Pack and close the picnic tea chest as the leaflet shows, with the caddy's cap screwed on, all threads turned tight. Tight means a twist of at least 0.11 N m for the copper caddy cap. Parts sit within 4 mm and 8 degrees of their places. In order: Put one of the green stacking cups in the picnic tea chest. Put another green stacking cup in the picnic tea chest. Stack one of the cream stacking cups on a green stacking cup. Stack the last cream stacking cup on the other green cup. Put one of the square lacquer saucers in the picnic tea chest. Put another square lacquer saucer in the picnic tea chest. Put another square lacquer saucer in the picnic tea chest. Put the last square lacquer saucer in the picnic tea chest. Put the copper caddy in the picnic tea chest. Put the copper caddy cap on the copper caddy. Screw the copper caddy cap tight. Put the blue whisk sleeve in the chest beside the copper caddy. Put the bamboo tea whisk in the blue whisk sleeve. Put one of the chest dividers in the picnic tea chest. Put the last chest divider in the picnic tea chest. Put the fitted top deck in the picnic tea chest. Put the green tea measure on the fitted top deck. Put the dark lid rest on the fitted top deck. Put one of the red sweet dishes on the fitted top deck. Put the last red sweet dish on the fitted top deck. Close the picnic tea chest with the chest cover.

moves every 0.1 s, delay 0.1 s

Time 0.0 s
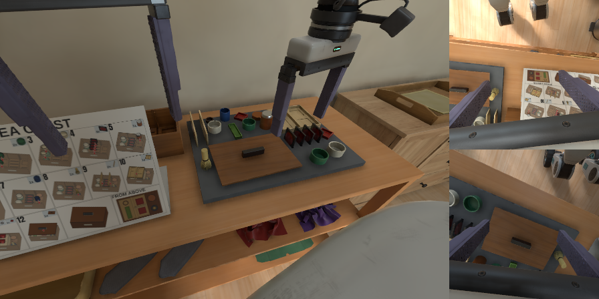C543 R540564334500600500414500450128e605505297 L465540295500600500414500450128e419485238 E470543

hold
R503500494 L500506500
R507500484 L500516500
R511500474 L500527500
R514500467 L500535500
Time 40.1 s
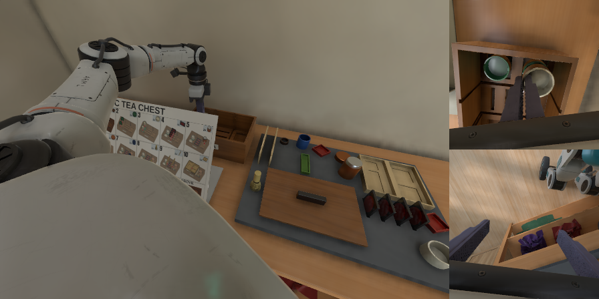C544 R589564191500600500435500576128e584526122 L474619409500600500507500600005e436538345 E549544

L500509500
L500506500
L500505500
L500504500
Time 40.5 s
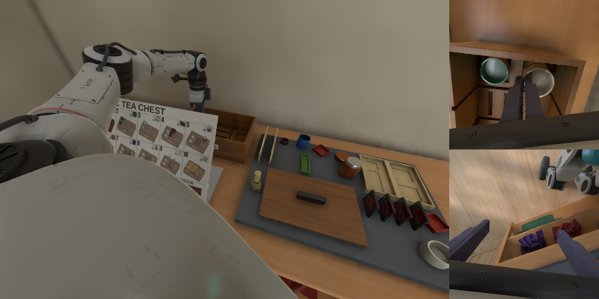C544 R589564191500600500435500576128e584526122 L473623409500600500507500600005e437540345 E549544

hold
L500501500500501500500
hold
hold
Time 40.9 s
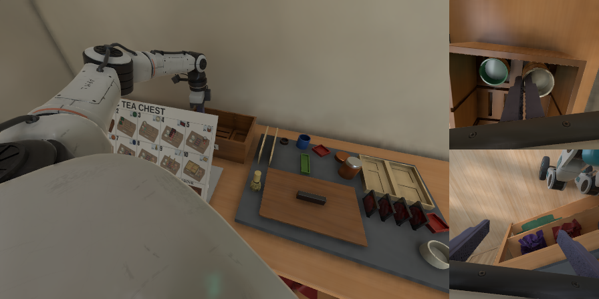C544 R589564191500600500435500576128e584526122 L473624409500600500508500600005e437541345 E549544

L500501500500500500510
L500501500500500500508
hold
hold
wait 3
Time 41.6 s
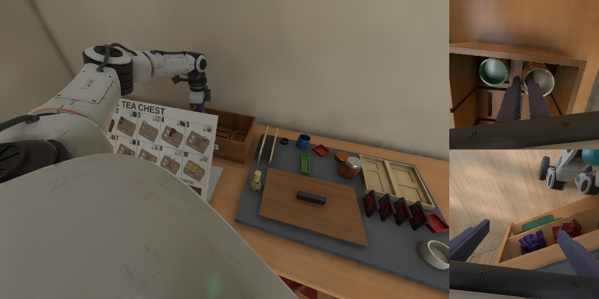C544 R589564191500600500435500576128e584526122 L473624409500600500508500600013e437541345 E549544

hold
L500490500
L500479500
L500468500e497486499
L501462497500499500508
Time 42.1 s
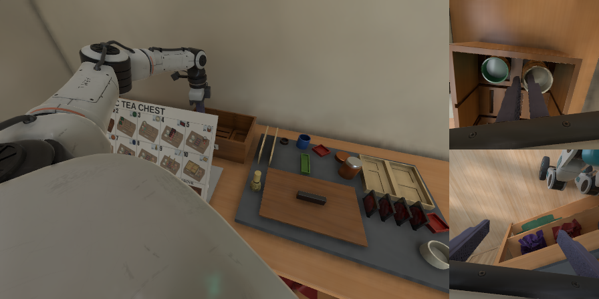C544 R589564191500600500435500576128e584526122 L474620409500600500508500600013e436539345 E549544

L511467484500494500500
L520477469500488501500
L526486461499485501500
L529493458499484500500
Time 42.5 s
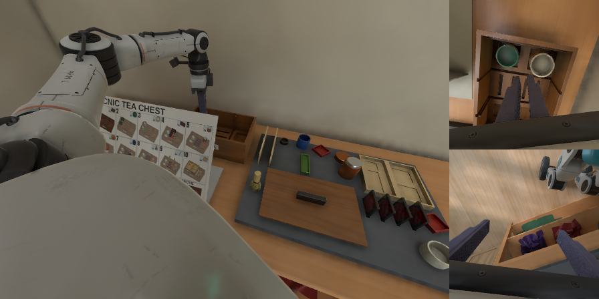C544 R589564191500600500435500576128e584526122 L478606402500600501499499600013e431534343 E549544

L530498456499484500500e495497498
L529500456499484500500e498497499
L528501458499484499500e501497500
L526502461499485499500
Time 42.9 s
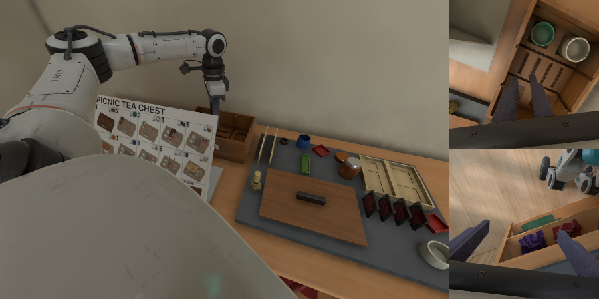C544 R589564191500600500435500576128e584526122 L491604384499600501475499597021e428533342 E549544

L522502467499488500500
L517503475499491500500
L509502487
L503501496
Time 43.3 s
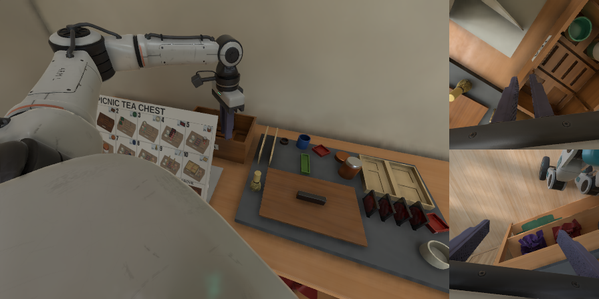C544 R589564191500600500435500576128e584526122 L500605369499600501457499590021e430532343 E549544

hold
L500500500499499500500
hold
L500500500500500500500
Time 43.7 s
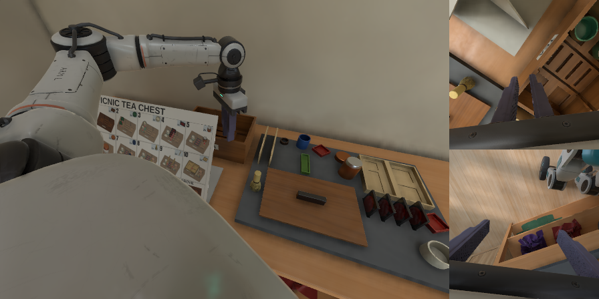C544 R589564191500600500435500576128e584526122 L501605368500600500456500590021e431532343 E549544

hold
B500500495
B500500487
B500500477
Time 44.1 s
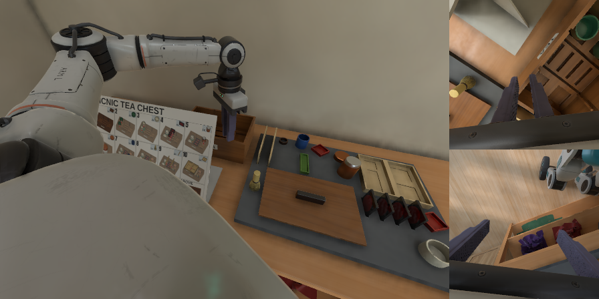C544 R589564191500600500435500576128e584526122 L501605368500600500456500590021e430532343 E549544

B500500468
R500500499 B500500460
L501500500 B500500453
B500500445
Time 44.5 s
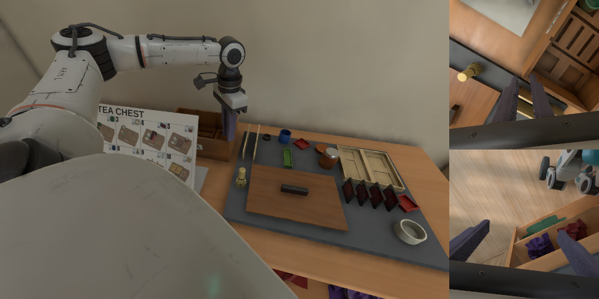C544 R589564191500600500435500576128e586526123 L501605368500600500456500590021e428532342 E549544

B500500438
R500500499 B500500433
B500500429
L501500500 B500500425
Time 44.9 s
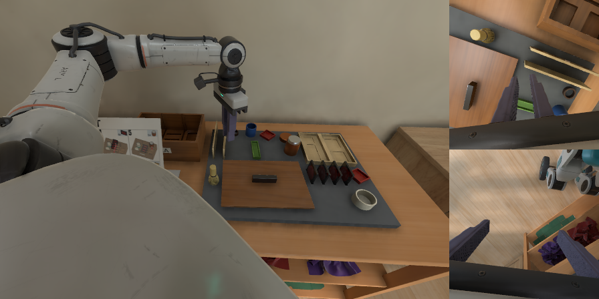C544 R589564190500600500435500576128e587527124 L501605368500600500456500590021e427532342 E549544

B500500422
B500500421
B500500420
B500500421
